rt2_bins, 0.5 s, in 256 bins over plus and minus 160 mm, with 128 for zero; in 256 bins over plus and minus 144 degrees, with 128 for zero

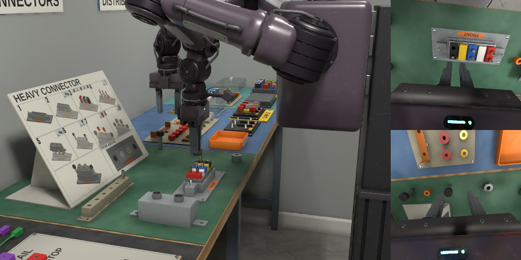R 522 -278 132, 0 0 -100, -100 0 0, 47. L 356 -31 93, -1 0 -100, 0 100 0, 15. Base. Camera 11 1108 464, 28 -92 -26, -96 -29 0

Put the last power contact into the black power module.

0 128 128 128 128 128 128 145 197 173 126 128 128 128 207 128 128 128
